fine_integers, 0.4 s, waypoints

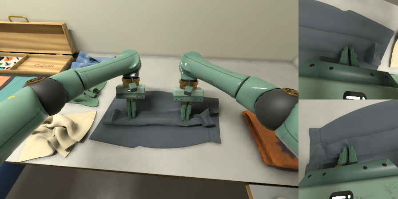R 514 -106 823, -50 -4 -87, -8 100 0, 7. L 507 113 823, -51 -4 -86, -7 100 0, 6. Base. Head 6 49. Camera 170 8 1306, 66 6 -75, 10 -100 0
51417,-10612,82259,1003,-26176,263,711,50670,11344,82307,899,-26068,288,591,0,0,0,981,8488

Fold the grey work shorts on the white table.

51389,-10550,82141,977,-26193,303,791,50698,11204,82164,902,-26151,277,91,14,-11,1,975,8484
